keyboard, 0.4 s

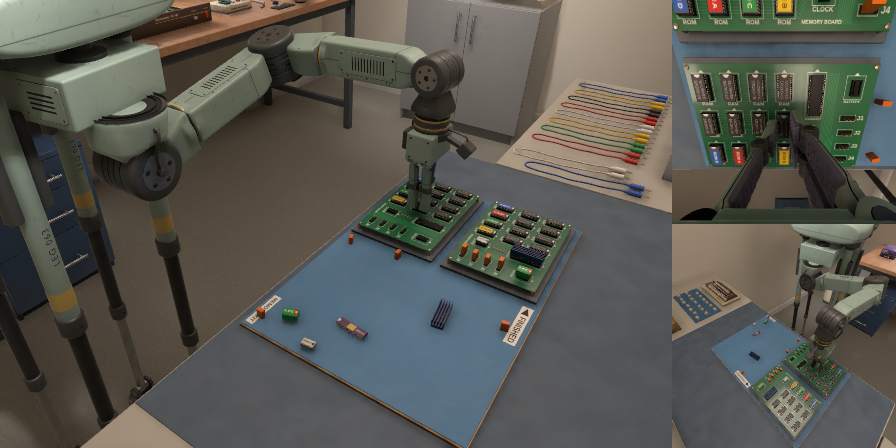R 172 531 866, 0 100 0, -57 0 -82, 15. Base. Camera 585, 0 56 83, 100 -1 0

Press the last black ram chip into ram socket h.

> f4 x15
